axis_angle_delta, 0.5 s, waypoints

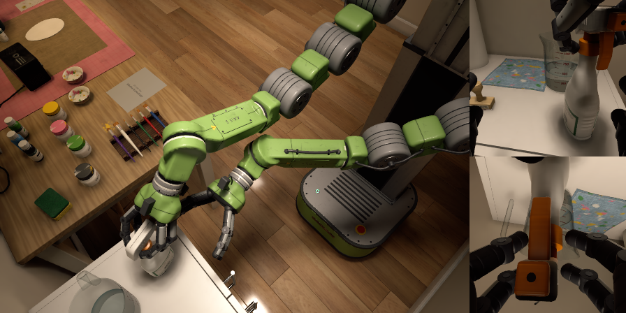R 870 -148 191, 70 12 -71, -25 97 -8, 33, tips 18 -25 145, 18 24 146, -18 20 146, -18 -22 146. L 764 -105 149, 98 14 -17, 14 -99 0, 126, tips 19 74 146, 18 -74 147, -18 -74 147, -18 74 147. Camera 822 155 878, -31 -42 -86, -76 65 -5

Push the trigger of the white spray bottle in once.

right position: -2.3 -0.8 5.2; rotation: -0.80 -0.52 0.31 0.1; gripper: 9.5; thumb: 0.0 -3.4 0.1; index: 0.0 3.2 0.0; middle: 0.0 3.6 0.0; ring: 0.0 -3.5 0.0
left position: -0.1 0.0 0.1; thumb: 0.0 0.0 0.0
